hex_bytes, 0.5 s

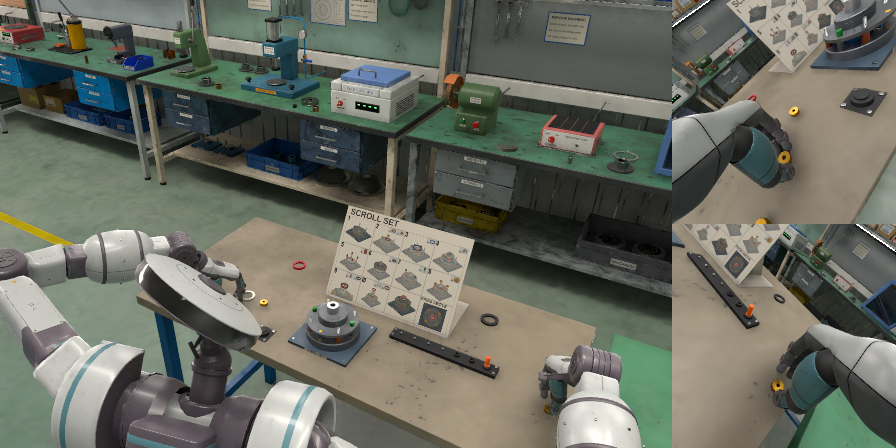R 528 1059 979, -1 100 0, 13 0 99, 30, tips 21 33 154, 33 83 155, 9 83 155. L -339 1083 1405, 0 100 0, -83 0 -56, 22, tips 21 -37 154, 33 -80 155, 9 -80 155. Base. Camera 1104, 0 50 87, 100 0 0

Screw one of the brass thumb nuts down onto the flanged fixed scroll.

800800800800800800BDB800800800800800800800800800800800800800800800FE18027BC7F38038287F880082F7FC800800800
